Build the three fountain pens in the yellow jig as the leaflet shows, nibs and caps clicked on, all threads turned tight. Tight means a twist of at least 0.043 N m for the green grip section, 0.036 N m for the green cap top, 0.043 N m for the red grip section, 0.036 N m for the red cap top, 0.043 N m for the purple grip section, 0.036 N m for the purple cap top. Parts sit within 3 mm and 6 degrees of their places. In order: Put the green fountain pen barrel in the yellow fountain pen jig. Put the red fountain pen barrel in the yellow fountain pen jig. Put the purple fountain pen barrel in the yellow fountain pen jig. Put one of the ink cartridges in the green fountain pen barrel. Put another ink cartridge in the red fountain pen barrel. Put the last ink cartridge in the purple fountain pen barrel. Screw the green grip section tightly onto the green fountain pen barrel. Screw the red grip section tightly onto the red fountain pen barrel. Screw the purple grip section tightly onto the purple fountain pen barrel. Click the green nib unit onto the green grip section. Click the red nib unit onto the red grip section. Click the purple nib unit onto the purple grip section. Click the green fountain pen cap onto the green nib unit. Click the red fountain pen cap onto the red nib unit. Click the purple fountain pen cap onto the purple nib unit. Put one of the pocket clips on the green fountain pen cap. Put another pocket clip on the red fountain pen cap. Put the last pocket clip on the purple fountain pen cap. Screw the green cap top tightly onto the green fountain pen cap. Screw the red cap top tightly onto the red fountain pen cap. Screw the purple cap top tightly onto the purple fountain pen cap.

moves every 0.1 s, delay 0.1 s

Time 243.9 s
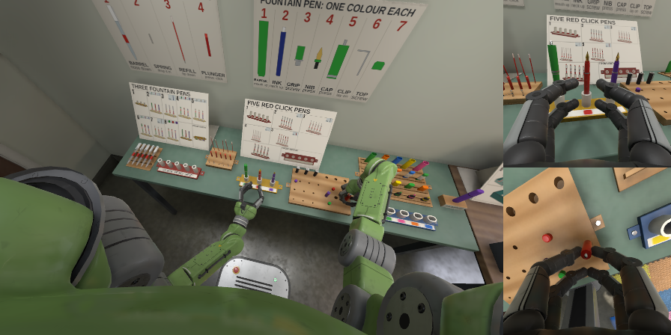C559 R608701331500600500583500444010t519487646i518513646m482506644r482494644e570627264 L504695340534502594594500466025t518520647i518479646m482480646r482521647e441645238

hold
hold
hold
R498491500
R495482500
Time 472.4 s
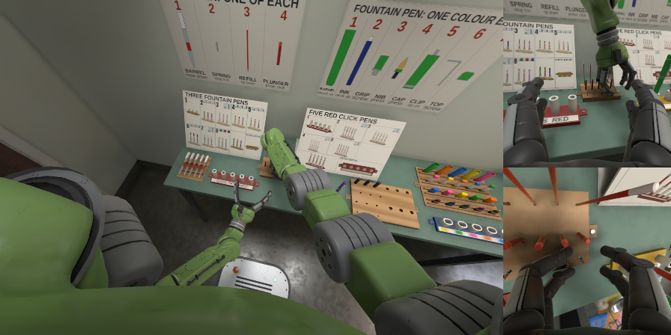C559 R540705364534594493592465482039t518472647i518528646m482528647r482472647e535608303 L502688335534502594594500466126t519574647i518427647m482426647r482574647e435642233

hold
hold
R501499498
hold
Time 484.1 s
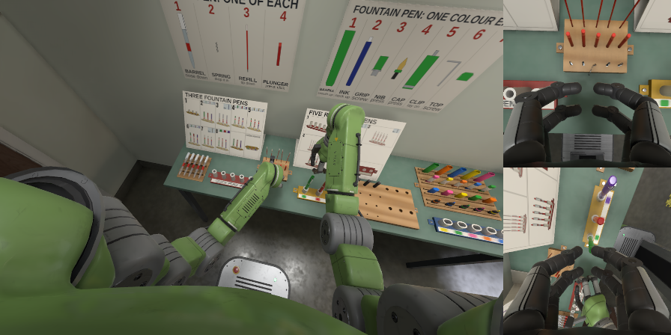C559 R566660348500600500507500400011t518486647i518514646m482513646r482486646e557620274 L521698352507593537598500481015t519515631i518485631m482485631r482515631e468643268

L502505506493501502500
L502505505494501501500
L502505505494501501500
L502505504495501501500
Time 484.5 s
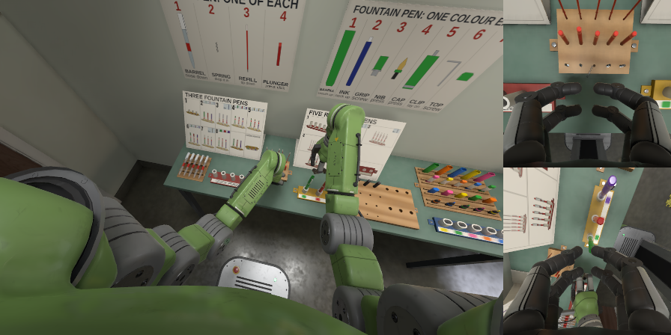C559 R566660348500600500507500400011t518486647i518514646m482513646r482486646e557620274 L522701355505597524598500479015t519515631i518485631m482485631r482515631e474639278

L501505503496500501500
L501504503496500501500
L501503502496501501500
L500503502496501501500
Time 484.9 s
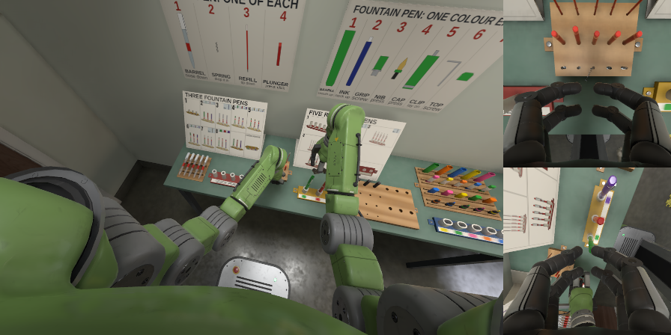C559 R566660348500600500507500400011t518486647i518514646m482513646r482486646e557620274 L523703356504598518598500478015t519515631i518485631m482485631r482515631e476638282

L500504501497500501500
L500503501498500501500
L500503500497501500500
L500501501
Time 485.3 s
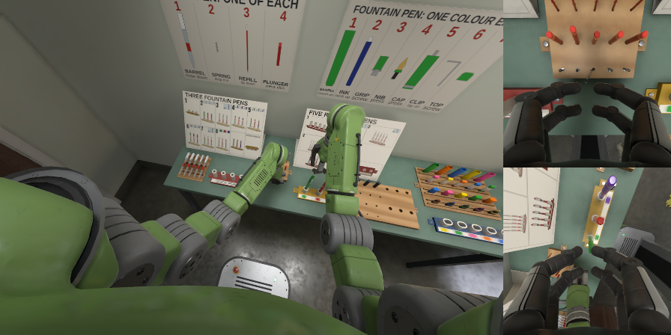C559 R566660348500600500507500400011t518486647i518514646m482513646r482486646e557620274 L523705357502599513597501477015t519515631i518485631m482485631r482515631e478636285

L500501500499500500500
hold
hold
Le502494503
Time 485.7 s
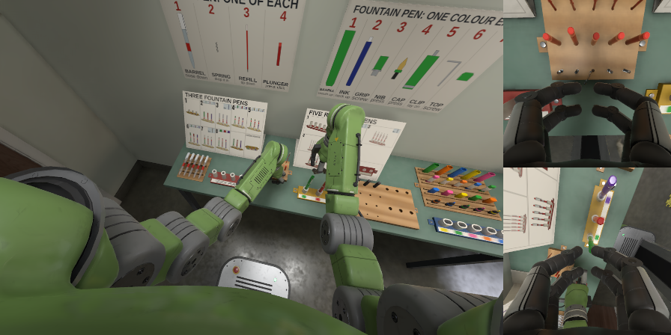C559 R566660348500600500507500400011t518486647i518514646m482513646r482486646e557620274 L523706357503599510597500477015t519515631i518485631m482485631r482515631e479635287

hold
L499499499500500500500
hold
hold
hold
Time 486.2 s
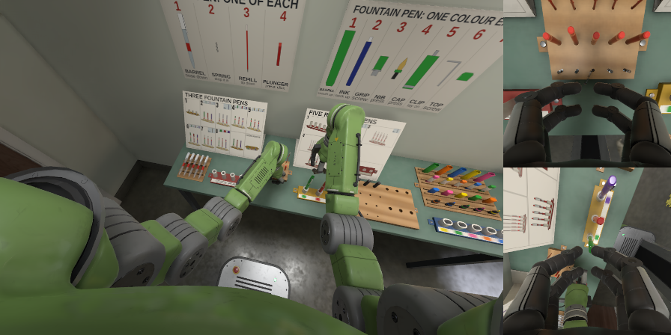C559 R566660348500600500507500400011t518486647i518514646m482513646r482486646e557620274 L523706357502599510597500477015t519515631i518485631m482485631r482515631e479635287

R499499499
L499499499
R499499500
hold
R499499499
hold
L499502499
L499505499
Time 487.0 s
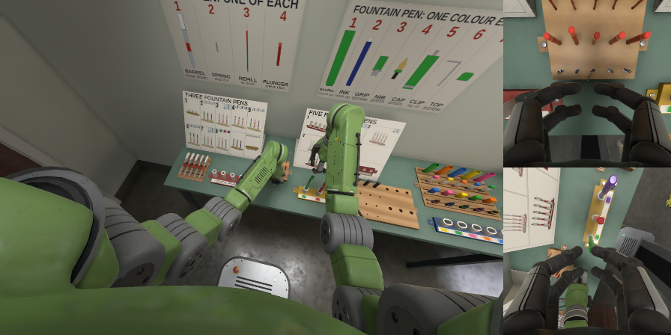C559 R565659348500600500507500400011t518486647i518514646m482513646r482486646e557620274 L523706357502599510597500477015t519515631i518485631m482485631r482515631e479635287

L499507499
L499507500
L499507500
L499508499
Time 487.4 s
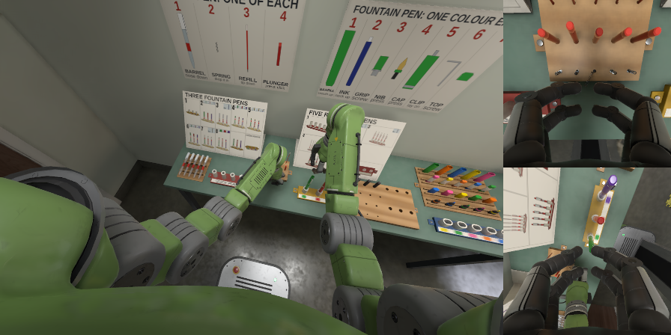C559 R565659348500600500507500400011t518486647i518514646m482513646r482486646e557620274 L523709357502599510597500477015t519515631i518485631m482485631r482515631e479635287

L499507499
L500505499
L499503499
L499503499
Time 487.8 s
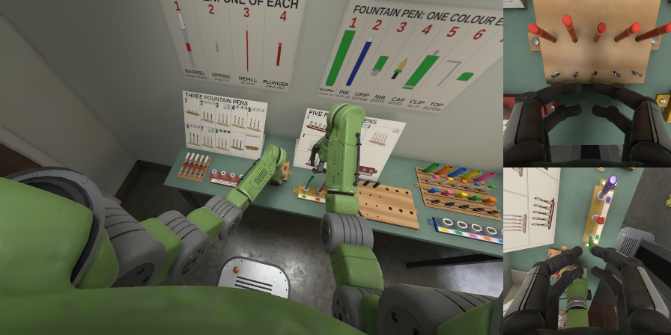C559 R565659348500600500507500400011t518486647i518514646m482513646r482486646e557620274 L523712357502599510597500477015t519515631i518485631m482485631r482515631e479635288

L499503499
hold
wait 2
L500501500
L500502500
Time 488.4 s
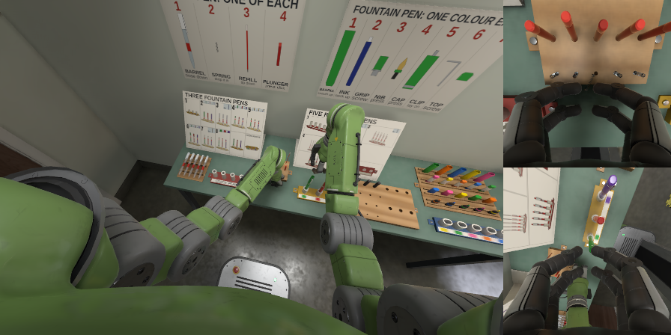C559 R565659348500600500507500400011t518486647i518514646m482513646r482486646e557620274 L523713358502599510597500477014t519515630i518485630m482485631r482515631e479635288

hold
Lt499501501i500499501
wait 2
Li500499502
Lt500499501i500501501m500503500r500497500
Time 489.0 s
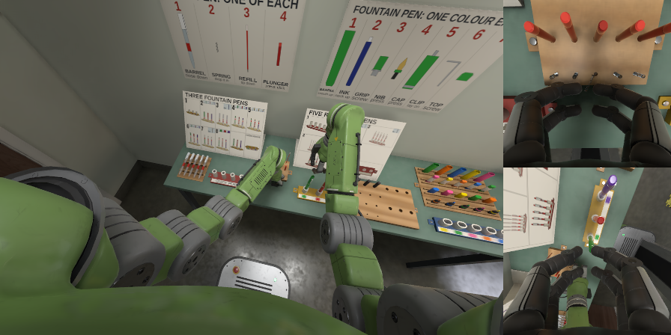C559 R566659348500600500507500400011t518486647i518514646m482513646r482486646e557620275 L523713358502599511597500477014t518515630i518485630m482485631r482515631e479635288

Lt501496501i500504501m500505500r500495500
L500501499t501499501m500505500r500495500
L499501499t500501501i500504501m500505500r500495500
Li500504501m500505500r500495500
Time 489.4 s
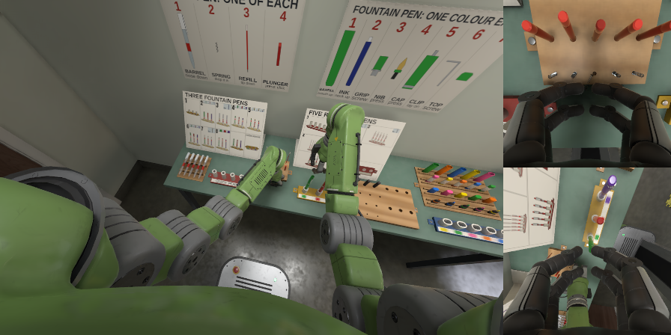C559 R565659348500600500507500400011t518486647i518514646m482513646r482486646e557620275 L523713358502599511597500477008t519513630i518489630m482490631r482510631e479635288

Li500504501m500505500r500495500
Li500504501m500505500r500495500
Lt500499500i500500501m500501499r500499499
Lt500497499i500502498m500504497r500496497
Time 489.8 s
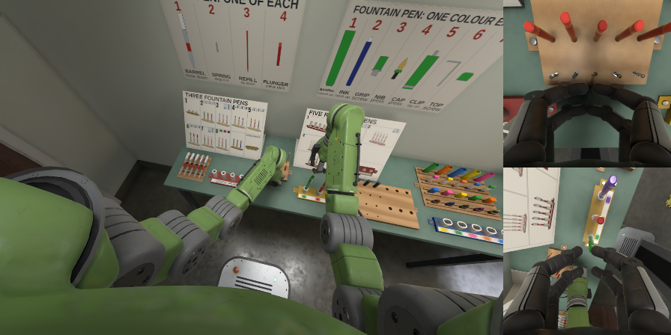C559 R566659348500600500507500400011t518486647i518514646m482513646r482486646e557620275 L523713358503599511597500477005t518514630i518493630m482493632r482507632e479635288

Lt500496499i500503498m500505496r500495496
Li500503498
Lt500497499i500503499m500506497r500494497
Lt500498500
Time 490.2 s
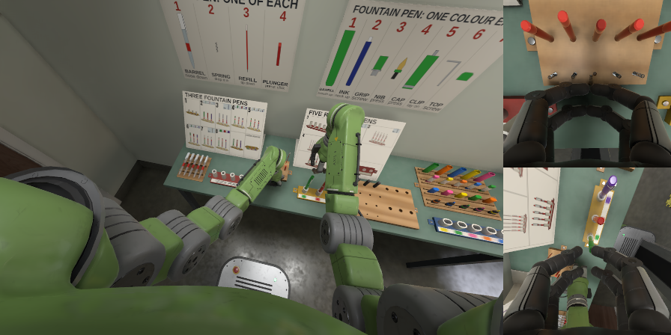C559 R565659348500600500507500400011t518486647i518514646m482513646r482486646e557620275 L523713358502599510597500477000t518511629i518495629m482494630r482506630e479635288

L499498500
L499497500
L499495500i500503498m500506497r500494497
L499493499t500498499i500504498m500507497
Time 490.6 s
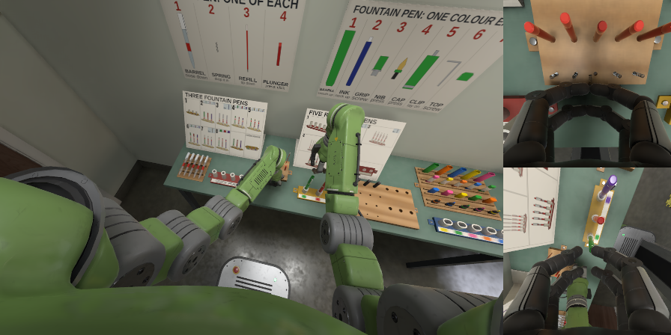C559 R565659348500600500507500400011t518486647i518514646m482513646r482486646e557620274 L523713358502599510597500477000t518511630i518495629m482494630r482506630e479635288

L500491499
L500491499t500497499r500493497
L500490499
L499490499
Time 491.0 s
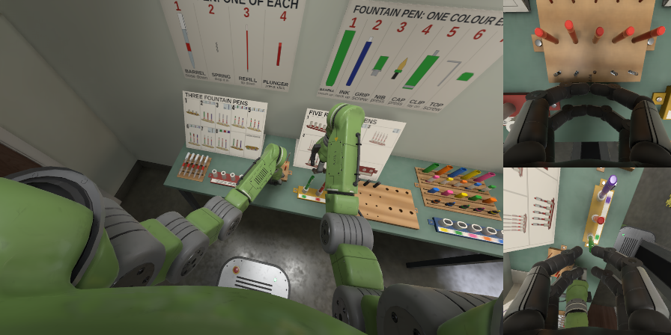C559 R565659348500600500507500400011t518486647i518514646m482513646r482486646e557620274 L523709358503599510597500477000t518511630i518495629m482494631r482506631e479635287

L499493499
hold
hold
hold
L499498498501500500500
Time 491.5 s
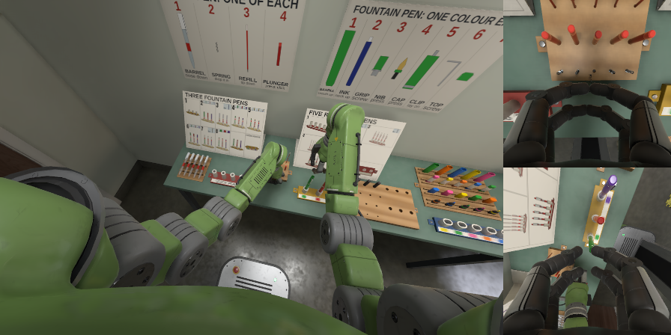C559 R565659348500600500507500400011t518486647i518514646m482513646r482486646e557620274 L523707358502599510597500477000t518510630i518495630m482494631r482506631e479635287

L499496498502499500500
L499495497503499499500
L499494497504500499500
L499494496504500499500
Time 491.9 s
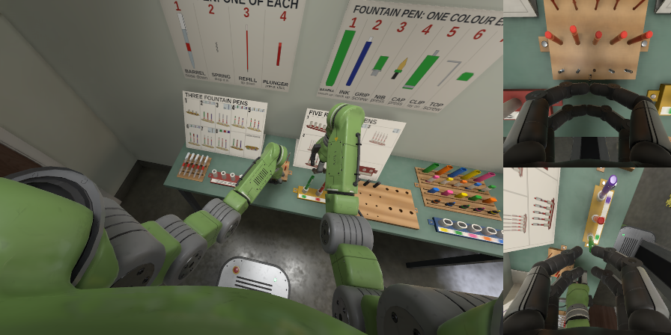C559 R565659348500600500507500400011t518486647i518514646m482513646r482486646e557620274 L523706357503599513597500478000t518510630i518495630m482494631r482506631e478636285

L499493496504499499500
L499494496505499499500
L499494495506499499500
L498493495507499498500
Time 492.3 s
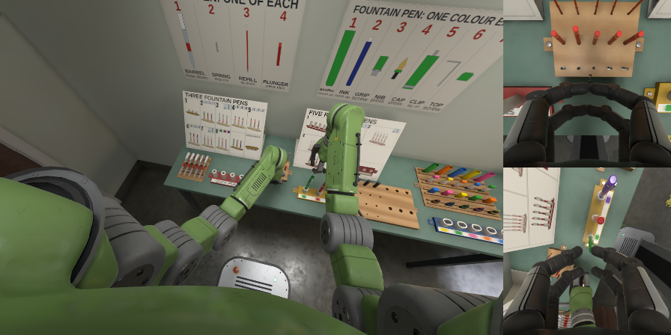C559 R565659348500600500507500400011t518486647i518514646m482513646r482486646e557620274 L523703356504598519598500478000t518510630i518495630m482494631r482506631e476638281

L498492494508499498500
L498493493511498498500
L497494493516498497500
L496494492520499496500
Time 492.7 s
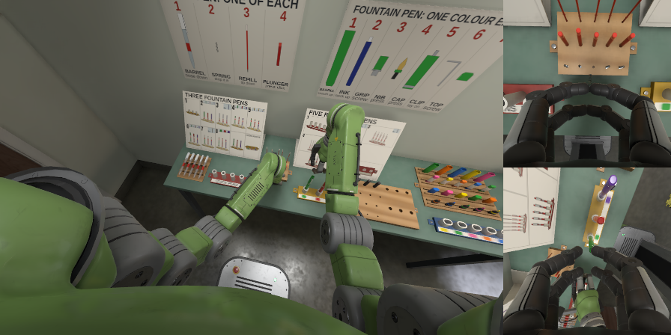C559 R565659348500600500507500400011t518486647i518514646m482513646r482486646e557620274 L522700354506594534598501481000t518510630i518495630m482494631r482506631e469642270

L496494491523499495500
L496495491524499495500
L496496493525499495500
L497499495526499495500
